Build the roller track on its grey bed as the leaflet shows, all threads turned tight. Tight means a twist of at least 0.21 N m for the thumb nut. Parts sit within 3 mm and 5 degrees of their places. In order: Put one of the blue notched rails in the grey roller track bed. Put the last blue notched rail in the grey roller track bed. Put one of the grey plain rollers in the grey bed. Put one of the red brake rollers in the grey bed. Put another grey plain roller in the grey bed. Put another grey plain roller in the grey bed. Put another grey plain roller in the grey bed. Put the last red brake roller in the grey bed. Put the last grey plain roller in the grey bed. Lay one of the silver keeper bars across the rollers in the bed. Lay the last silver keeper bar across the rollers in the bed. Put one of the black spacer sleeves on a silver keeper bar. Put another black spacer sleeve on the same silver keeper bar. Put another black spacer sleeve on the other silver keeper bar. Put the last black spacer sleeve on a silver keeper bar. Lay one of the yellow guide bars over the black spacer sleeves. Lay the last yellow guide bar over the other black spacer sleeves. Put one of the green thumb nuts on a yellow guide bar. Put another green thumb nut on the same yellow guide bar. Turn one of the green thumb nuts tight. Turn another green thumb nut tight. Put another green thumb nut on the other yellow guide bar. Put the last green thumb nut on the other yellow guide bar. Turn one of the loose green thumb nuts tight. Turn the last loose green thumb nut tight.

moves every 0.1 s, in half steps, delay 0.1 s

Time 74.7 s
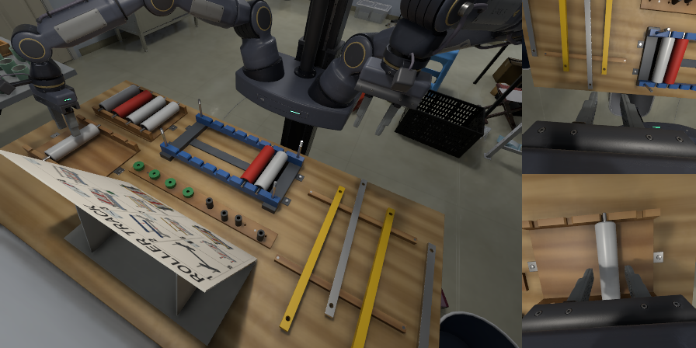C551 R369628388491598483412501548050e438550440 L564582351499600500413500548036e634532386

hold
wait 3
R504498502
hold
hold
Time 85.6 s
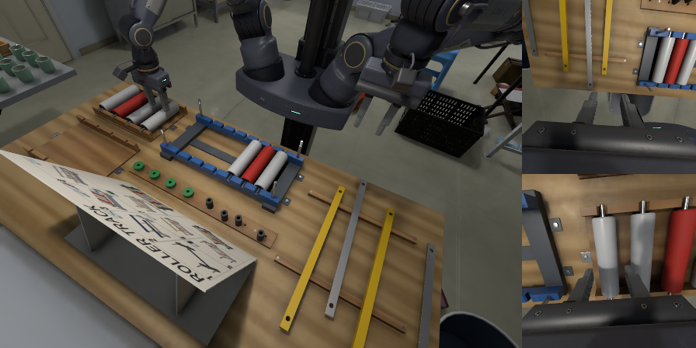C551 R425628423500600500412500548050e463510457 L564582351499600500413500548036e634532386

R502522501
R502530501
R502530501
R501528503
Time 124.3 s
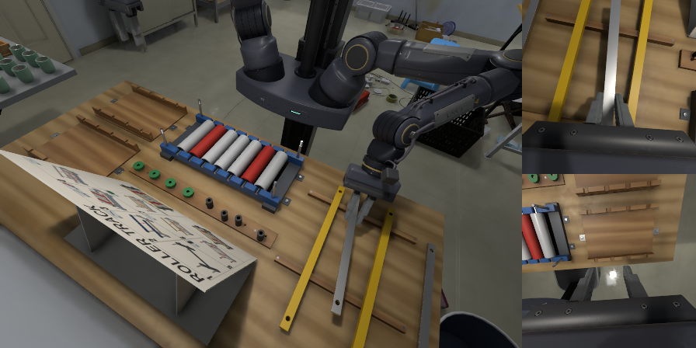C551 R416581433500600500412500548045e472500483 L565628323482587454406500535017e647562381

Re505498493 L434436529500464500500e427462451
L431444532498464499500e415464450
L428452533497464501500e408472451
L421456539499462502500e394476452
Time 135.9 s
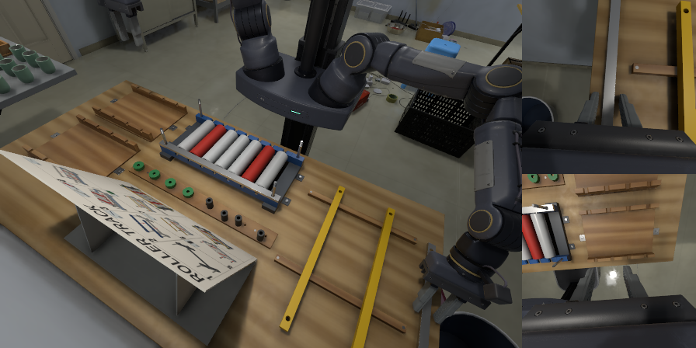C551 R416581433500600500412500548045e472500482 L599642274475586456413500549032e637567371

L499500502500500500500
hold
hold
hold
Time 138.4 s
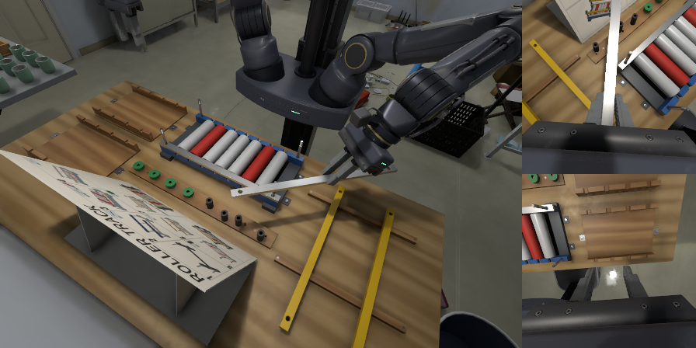C551 R415581433500600500412500548045e472500482 L544606337451587489480501598017e638539385

L431500593500536500500
L434500592500534500500
L433500594501534503500
L437500591501532503500
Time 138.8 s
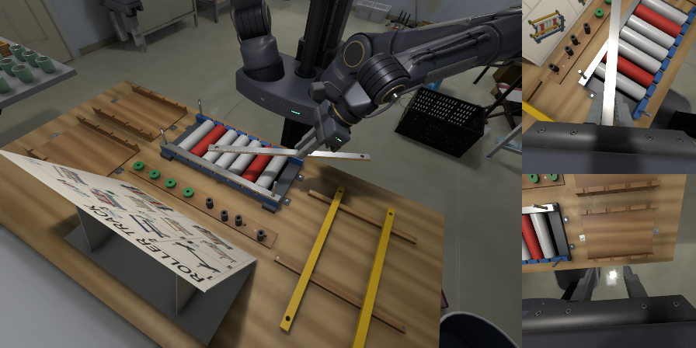C551 R415581433500600500412500548045e472500482 L530606357450587502506501600017e633539380

L436502593500534500500e450510460
L437502591500532500500e441512459
L436502593500532500500e434510460
L441500590500528500500
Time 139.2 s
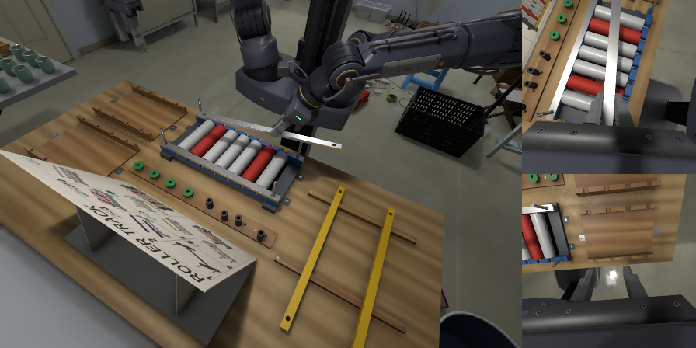C551 R415581433500600500412500548045e472500482 L515607377452587515530500595017e622540372

L444502589500526500500
L453506576501518503500
L471514555501508503500
L485522531
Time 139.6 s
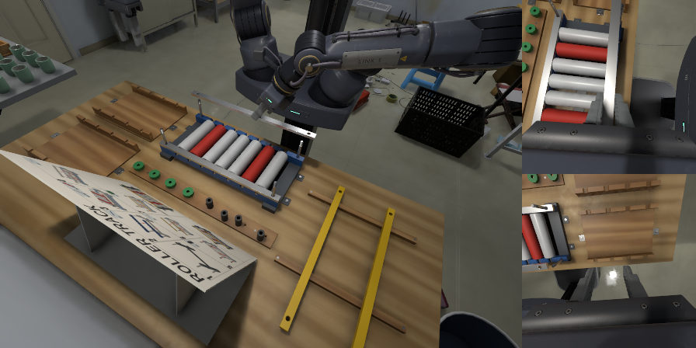C551 R415581433500600500412500548045e472500482 L504608394455587523545500589017e606540366

L497526512
L502518501500500500500
L502506501
hold
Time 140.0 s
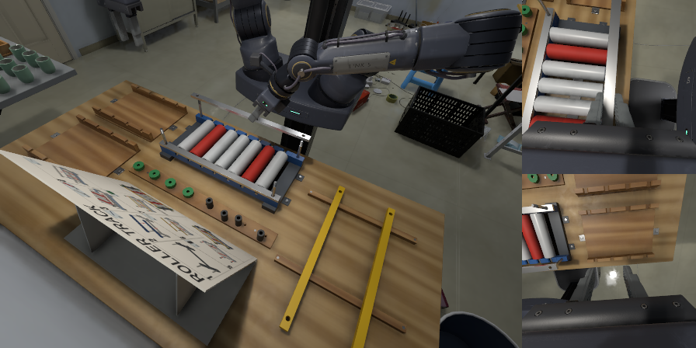C551 R415581433500600500412500548045e472500482 L503613397455587523546500589017e602541365

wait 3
L503498499
hold
L503498499
L502498501
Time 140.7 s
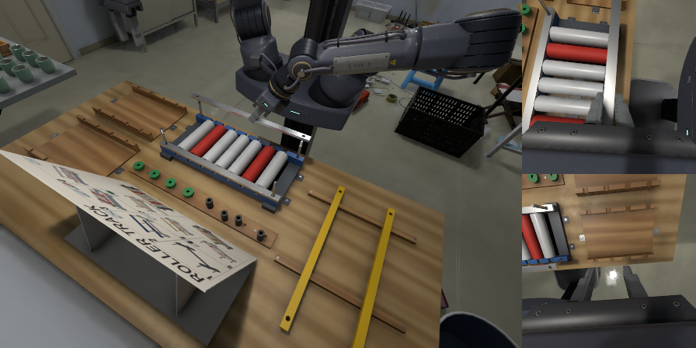C551 R415581433500600500412500548045e472500482 L503613396455587523546500589017e602541365

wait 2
L502498501500504500500
L500500500500506500500e499518491
L500504500
L501508503
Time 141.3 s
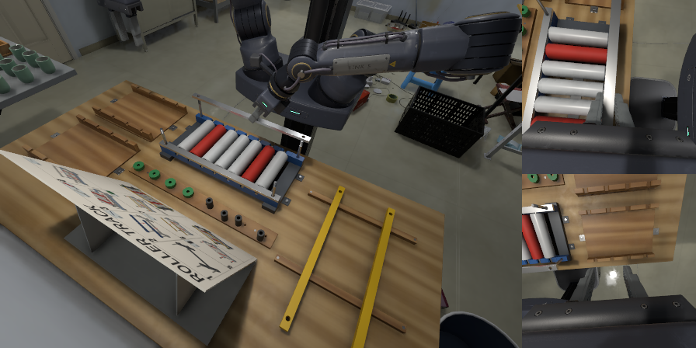C551 R415581433500600500412500548045e472500482 L503613396456587524548500588017e602542364

L501512503
L501516503
L502518501
L502516501
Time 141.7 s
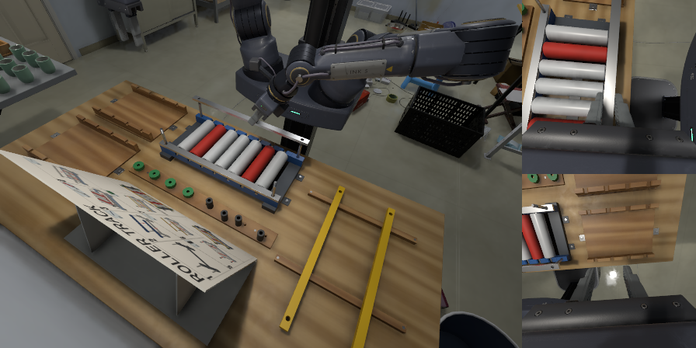C551 R415581433500600500412500548045e472500482 L503616396456587524548500588017e601544363

L502512501
L501508503
L501504503
hold
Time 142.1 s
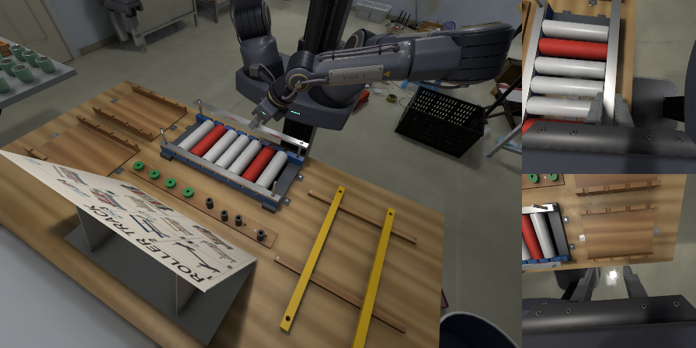C551 R415581433500600500412500548045e472500482 L503619396456587524548500588017e601545363

L502500501501500503500
hold
hold
L499496502
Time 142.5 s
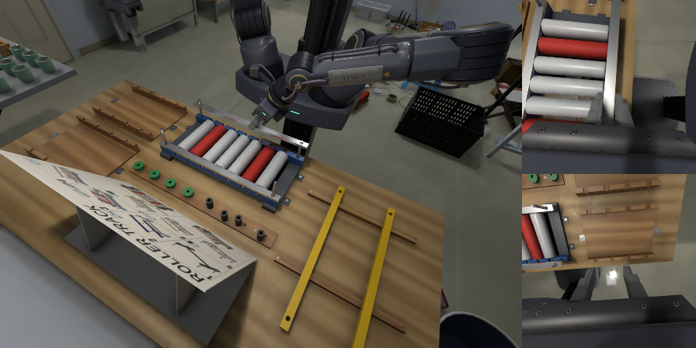C551 R415581433500600500412500548045e472500482 L503620396456587524548500588017e601545362

hold
L500496500
hold
L502500501
L502502501
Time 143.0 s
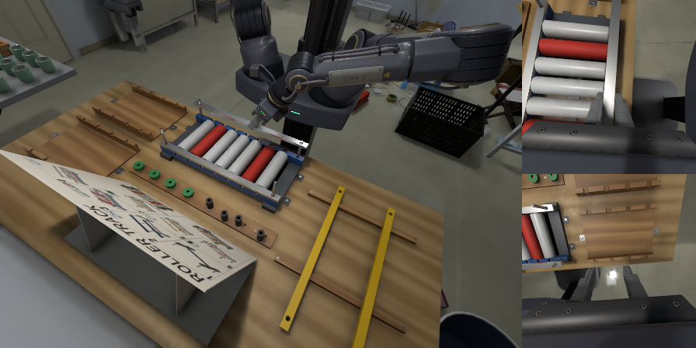C551 R415581433500600500412500548045e472500482 L503619396456586524548500588017e601545362

hold
hold
hold
L501504503501500503500
L501512503
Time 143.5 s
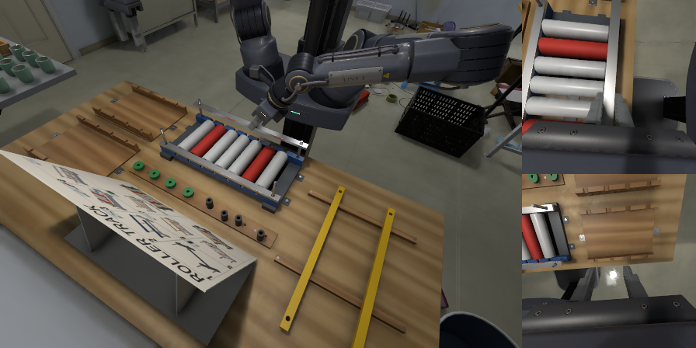C551 R415581433500600500412500548045e472500482 L503620396456586524548500588017e601545362

L502524501501500503500
L502532501
L501536503
L501532503e489524489
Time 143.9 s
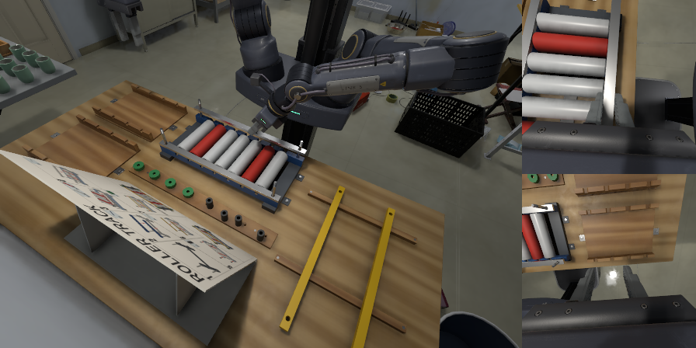C551 R415581433500600500412500548045e472500482 L503626396454586525548500588017e600548361

L502524501e493522491
L502516501e498512495
Le496506498
hold
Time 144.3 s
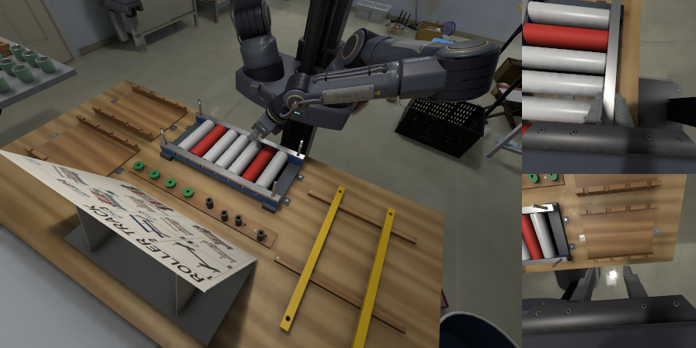C551 R415581433500600500412500548045e472500482 L503631396454585525548500588017e599551359

hold
L502500501
L502500501500500500515
hold
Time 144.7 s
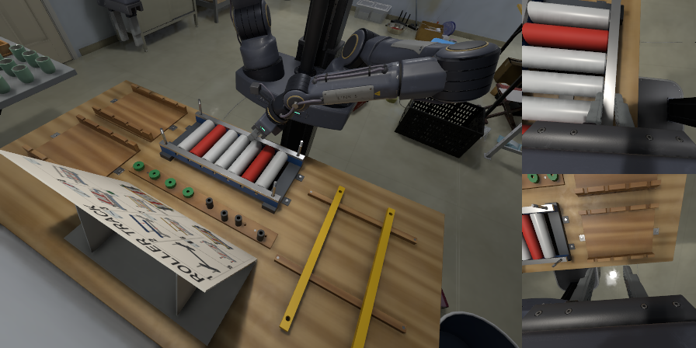C551 R415581433500600500412500548045e472500482 L503631396454585525548500588017e599552359

hold
hold
hold
hold
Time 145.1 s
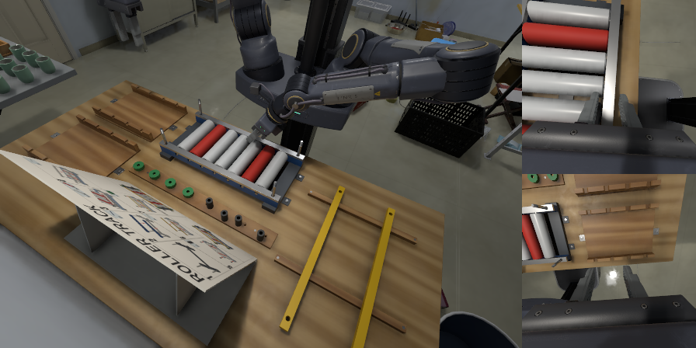C551 R415581433500600500412500548045e472500482 L503631396454585525548500588032e599552359

hold
hold
R518510477500488500489 L502480494
R536522450500474500500 L504464484499500497500
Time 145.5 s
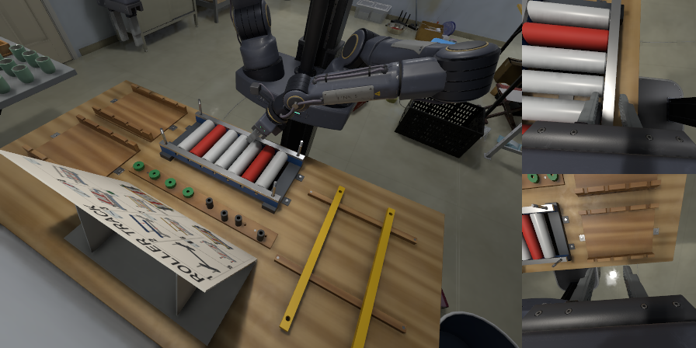C551 R416581433500600500412500548045e472500482 L503631396454585525548500588032e599552359

R549530429500466500500 L507466457496500494500
R552534420500462500500 L507476431497500492500
R554536416499460502500 L504482413497500492500
R557536413497458501500 L500482400497502492500
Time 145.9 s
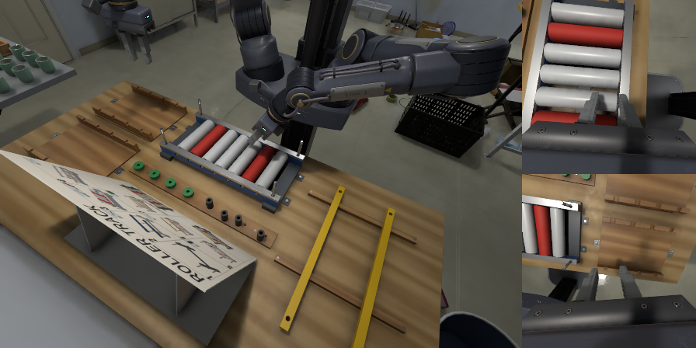C551 R426588417500600501403500523034e473501474 L504624385458588523548500588032e602550360

R557536415498460499500 L498482400494500493500e499520493
R556534417500460500500 L499484402494500493500
R557534415500460500500 L496484399494500493500
R554534416498462499500 L496484401495500491500
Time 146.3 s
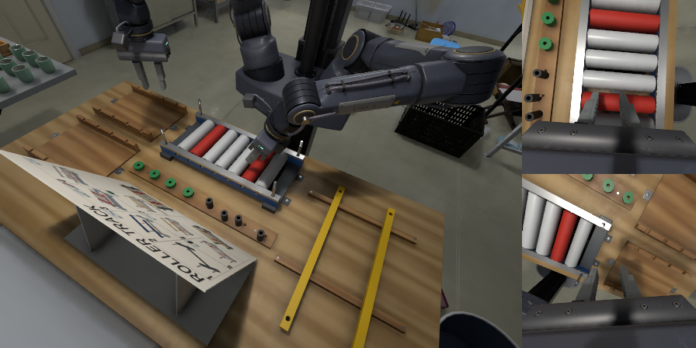C551 R438596398500600501400500492034e473504461 L504621362463591520549500587032e602553359

R557534415498462499500 L493488397495500491500
R557534415500462500500 L490494398494500489500e451520488
R557534415500462500500 L485502401491500485500
R557536415498462499500e518544430 L478512407489498485500
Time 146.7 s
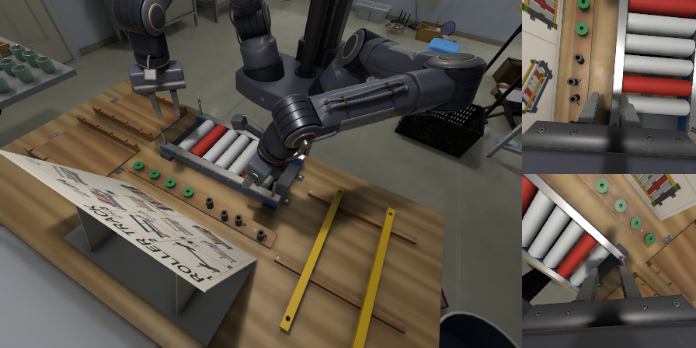C551 R450604379500600501407500464034e475511447 L502619340470594517549500587032e594556357

R554538416498460499500 L474528422490498483500
R554538416497460501500 L473540444490500483500
R553538418497462501500 L482540471491500490500
R552540420500462500500 L492534492495500496500
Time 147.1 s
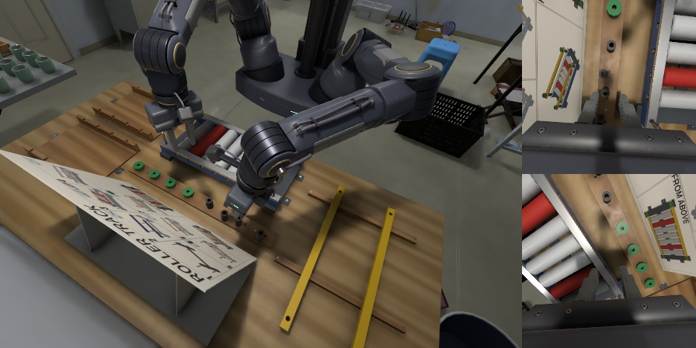C551 R461613360500600500421500439034e478521432 L496626325481598511549499587032e577561356

R554542421500460500500 L499520502
R552544420498460499500
R546544430498464499500
R536542445498472499500
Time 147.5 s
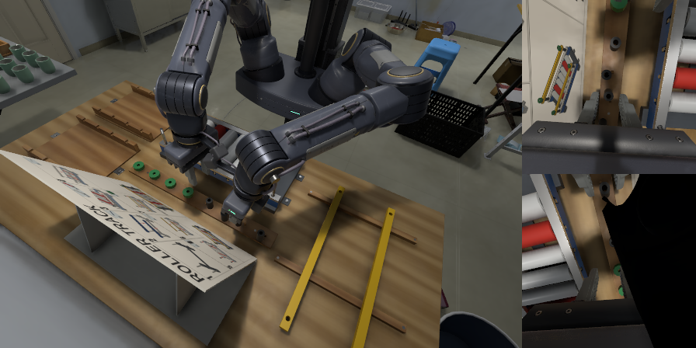C551 R473622343500600501442501418034e482537418 L496630324482598510549500587032e575563356

R522538468498484499500
R509534489497494501500
R500520500
hold
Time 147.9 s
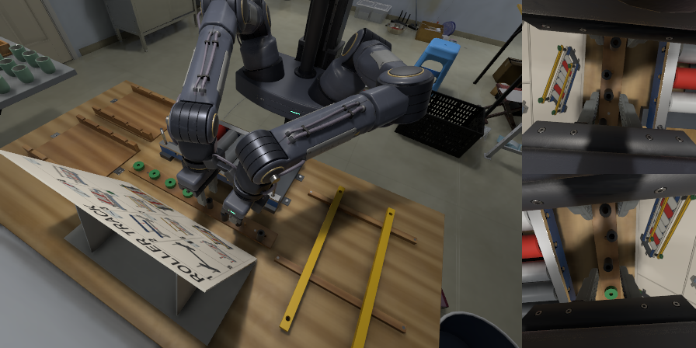C551 R477631336500600500451500413034e485549412 L496630324482598510549500587032e575563356

R498498504500500500500
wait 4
R500498504
L498498504
hold
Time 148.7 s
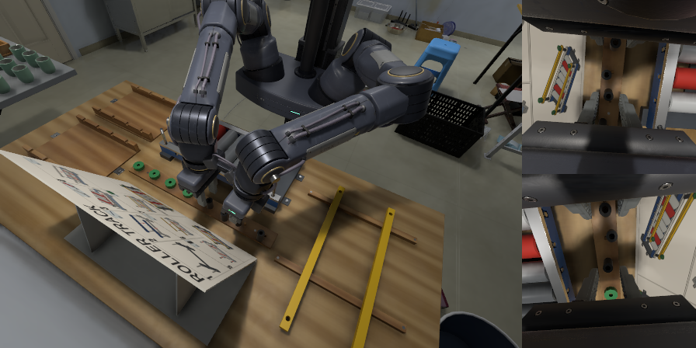C551 R476631336500600500451500413034e485549412 L496630324482598510549500587032e575563356

R498498504
hold
L501498503
R501510503 L501510503
R503528503 L501530503
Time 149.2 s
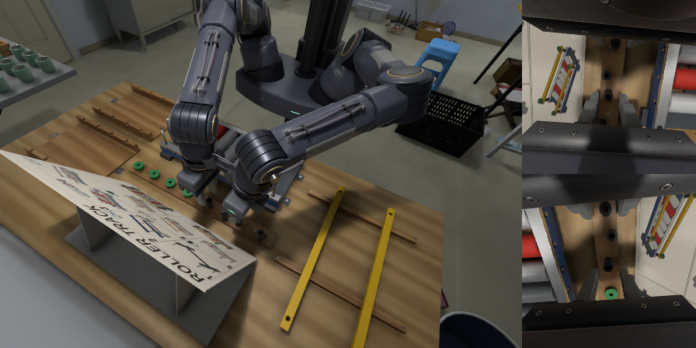C551 R476631337500600500451500413034e485549412 L496630325482598510549500587032e575563356

R503540503 L501542503
R501536503 L499540502
R498524504 L499526502
R498512504
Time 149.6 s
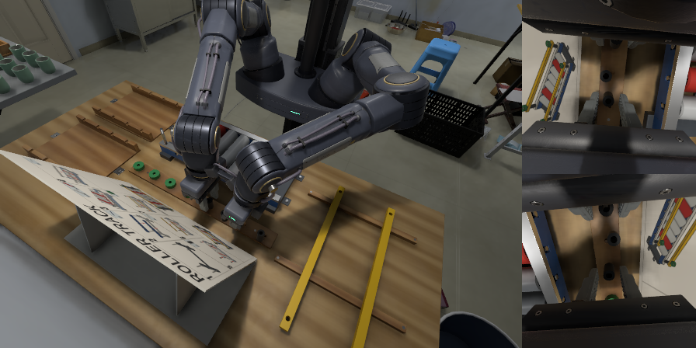C551 R477638337500600500452500413034e485552410 L496637325482598510549500587032e574566356

L501502503
L501500503
hold
R499498502500500500466 L499498502498500499468
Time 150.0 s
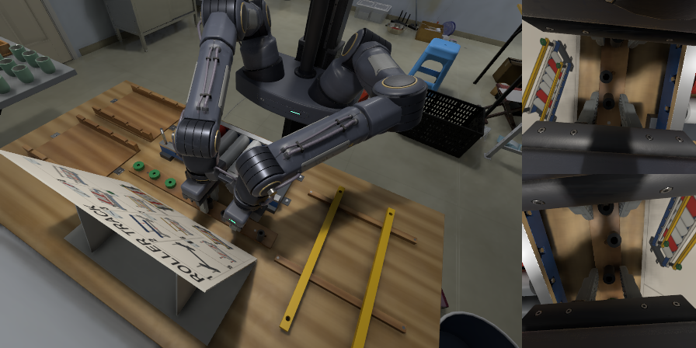C551 R477640337500600500451500413034e485553410 L496639325482598510549500587032e574567356

hold
hold
hold
hold
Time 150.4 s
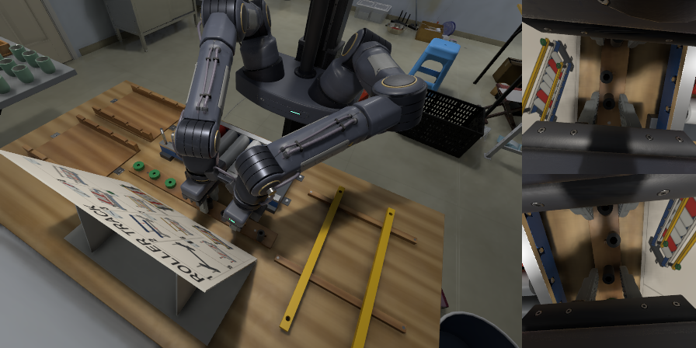C551 R477640337500600500451500413033e485553410 L496639325483598509549500587024e574567356

hold
L501498503
hold
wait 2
R498472506 L503470503e503498499
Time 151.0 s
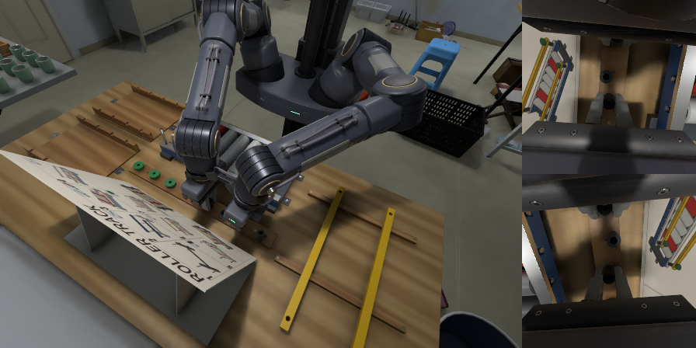C551 R477640337500600500451500413016e485553410 L496639325483598509549500587017e574567356

R492446514 L508442508e512476503
R472438536 L528422520e537456504
R453448561 L548418535
R443452574 L560418544
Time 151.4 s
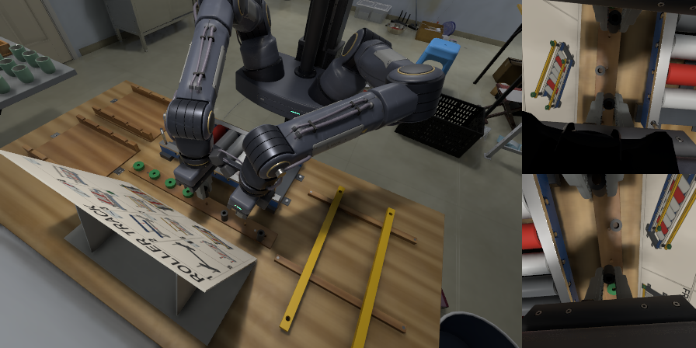C551 R473630341500600500451500413016e483545414 L500627327483598509549501587017e579561356

R440454581 L563422547
R440454583 L561434547
R439454581e474442558 L553450544
R435452584 L540480534
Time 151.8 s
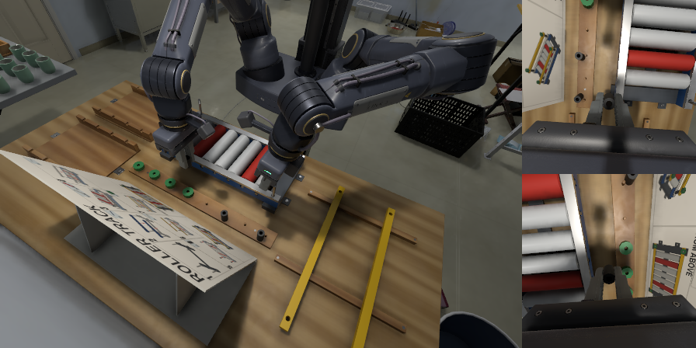C551 R460620359500600500452500413016e475528426 L513612337482598509549501587017e594548360

R439456581 L522508520
R435458579 L510514508
R436462575
R447476560
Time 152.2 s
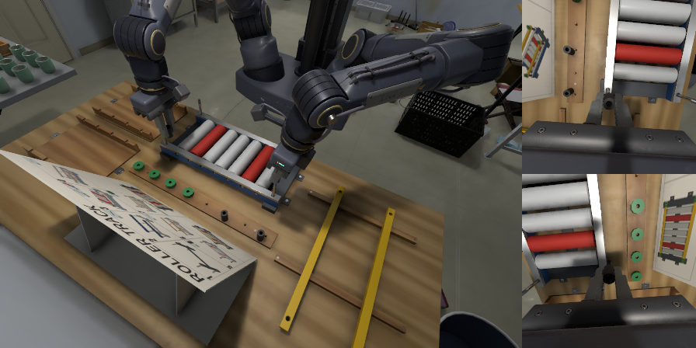C551 R446611375500600500452500412016e469517441 L518612340483598509549500587017e601545362

R463492543
R482512523 L499498502
R494524510
R498520504
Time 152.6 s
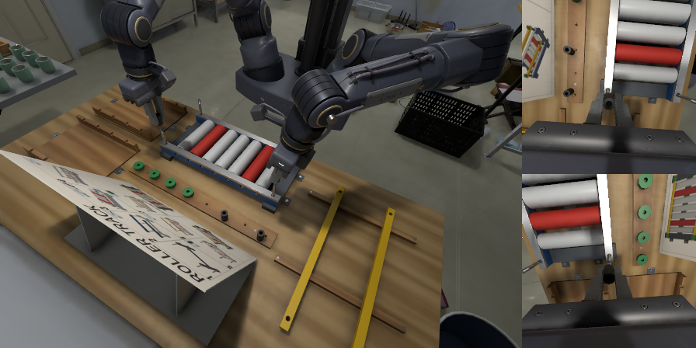C551 R439611383500600500452500413016e466514448 L517612340483598509549500587017e601545362

hold
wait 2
R502498501
hold
R503498499
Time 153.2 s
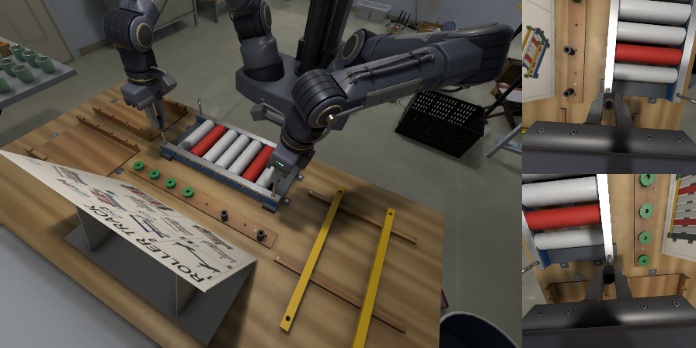C551 R439612383500600500452500413016e465515447 L517612340483598509549500587017e601545362

hold
hold
hold
R499500502
R499502502 L500500500
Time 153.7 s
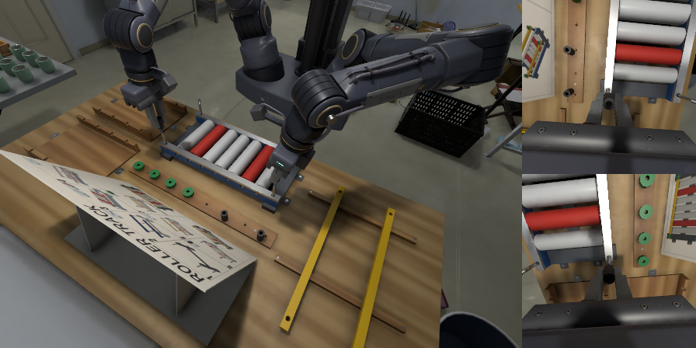C551 R439612383500600500452500413016e465515447 L517612340483598509549500587017e601545362

R499504502 L500504500
R501508503 L502508501
R501510503 L501510503
R501510503 L501510503
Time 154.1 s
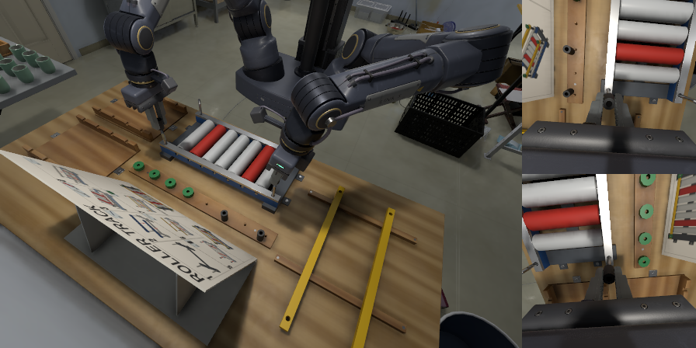C551 R439614383500600500452500413016e465516446 L518613340483598509549500587017e600545362

R499510502 L499510502
R501512503 L499510502e500514494
R501510503 L499510502
R501510503 L501510503
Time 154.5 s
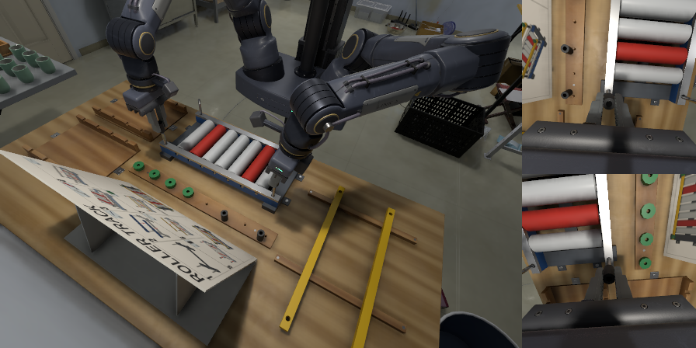C551 R439616383500600500452500412016e464516445 L517616340483598509549500587017e600547361

R499510502 L502510501
R499510502 L502510501
R501508503 L501508503
R499498502 L499498502
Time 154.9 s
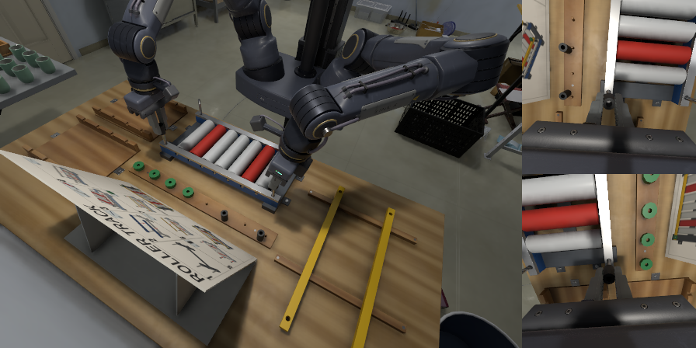C551 R439618383500600500452500413016e464517444 L518618340483598509549501587017e601548361

hold
hold
hold
hold
R501498503
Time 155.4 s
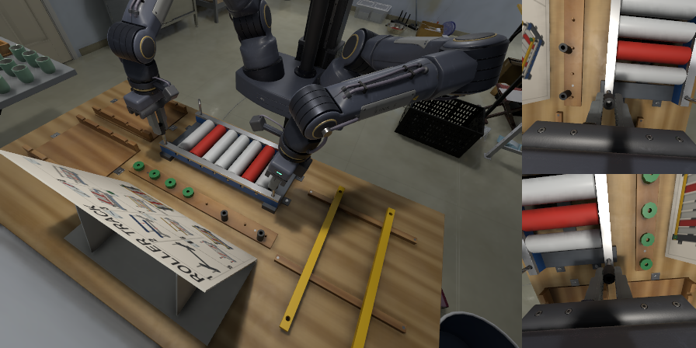C551 R439618383500600500452500413016e464517445 L517618340483598509549500587017e600548361

hold
L501500503
R500498504 L501504503
R500500504
R499504502
R499506502
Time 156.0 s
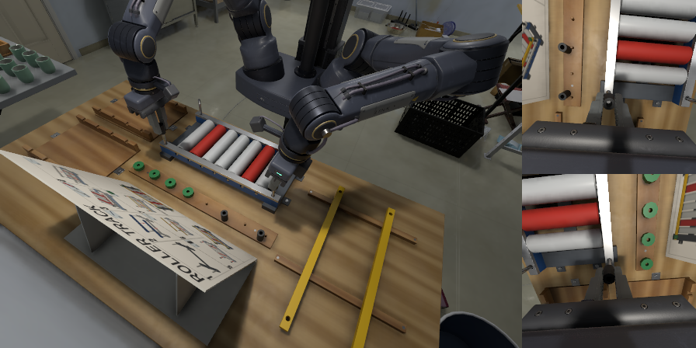C551 R439618383500600500452500413016e464517445 L517619340483598509549500587017e600548361

hold
hold
hold
R501522503 L501524503
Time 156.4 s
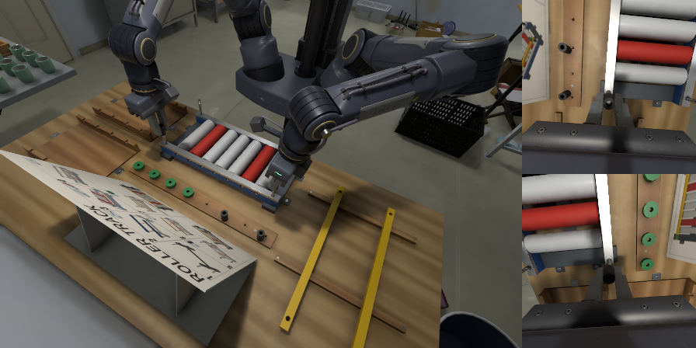C551 R439619383500600500452500413016e464517444 L517619340483598509549500587017e600548361

R501546503 L501548503
R501548503 L500548500
R501530503 L499530502
R501516503 L501516503
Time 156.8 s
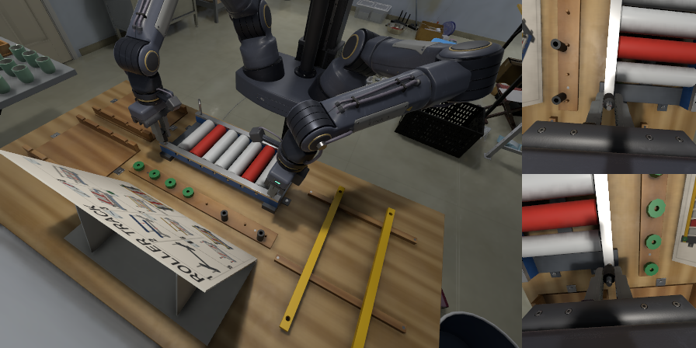C551 R439626383500600500452500413016e463520442 L517626340483598509549500587017e600552359

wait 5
R498498504
hold
hold
L501498503
